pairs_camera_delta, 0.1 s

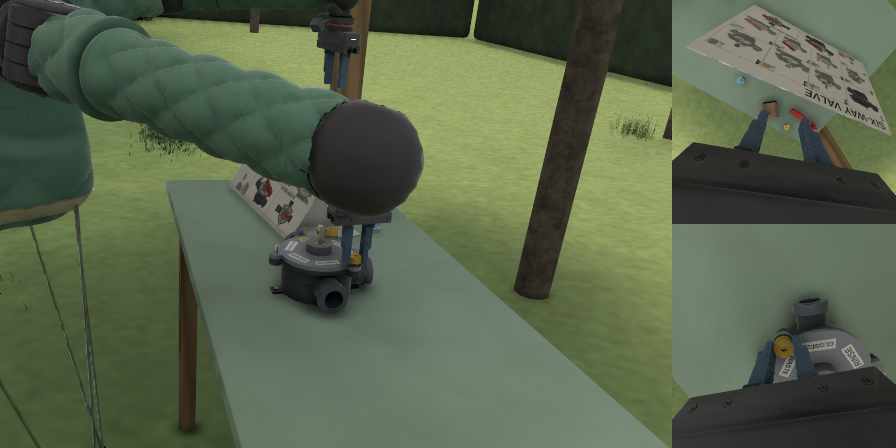R 35 60 1233, -9 93 36, -93 6 -37, 24. L -3 -351 1614, -9 93 36, -61 -34 72, 43. Base. Camera 596, 9 -93 -36

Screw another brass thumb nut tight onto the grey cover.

R: position x=+0 y=+1 z=+0 rotation rx=+2.1 ry=-21.2 rz=-8.1 grip=+15 | L: position x=+0 y=+0 z=+0 rotation rx=-0.1 ry=+0.0 rz=+0.0 | base forward=+0 left=+0 turn_left=+0.0
